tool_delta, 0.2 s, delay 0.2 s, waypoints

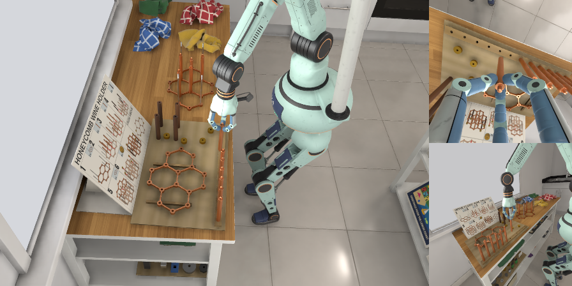R 83 997 961, 0 100 0, -19 -1 -98, 10, tips 0 -14 146, 11 6 146, -11 6 146. Base. Camera 1189, 4 75 66, 100 -6 0

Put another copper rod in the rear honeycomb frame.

R447375431500500511490t500508497i489494494m511494494 B500500500
